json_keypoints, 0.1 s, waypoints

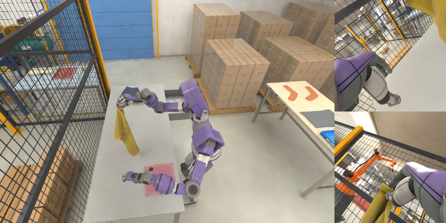R 593 -57 1455, 75 40 -53, 47 25 85, 0, tips 17 46 121, 21 60 126, 4 60 126, -12 53 122. L 559 273 1035, 23 -10 -97, -87 42 -26, 59, tips 15 -10 124, 21 -84 125, 4 -84 125, -13 -85 122. Base. Camera 369 895 2262, -8 -73 -68, -99 11 1
{"right": {"points": [502.9, -105.3, 1517.9, 587.9, -59.4, 1446.1, 597.2, -54.4, 1463.1], "thumb": [16.7, 45.6, 120.6], "index": [20.9, 60.3, 125.8], "middle": [3.6, 60.1, 126.2], "ring": [-12.2, 52.8, 121.9]}, "left": {"points": [530.6, 285.5, 1151.4, 524.4, 289.6, 1025.3, 593.0, 256.3, 1045.6], "thumb": [14.8, -9.9, 124.5], "index": [21.3, -83.8, 125.4], "middle": [3.9, -83.9, 125.5], "ring": [-12.9, -84.7, 121.9]}, "base": [0.0, 0.0, 0.000]}

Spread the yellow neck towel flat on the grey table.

{"right": {"points": [504.0, -105.1, 1518.5, 588.0, -59.3, 1445.4, 597.5, -54.2, 1462.3], "thumb": [18.9, 65.5, 110.8], "index": [19.8, 39.9, 117.4], "middle": [4.4, 48.9, 120.9]}, "left": {"points": [530.6, 286.8, 1152.1, 524.3, 289.7, 1026.0, 593.2, 256.9, 1046.5], "thumb": [14.8, -10.9, 124.4], "index": [21.2, -82.4, 125.4], "middle": [3.9, -83.7, 125.5], "ring": [-12.8, -84.1, 121.9]}, "base": [-0.7, -0.2, 0.000]}
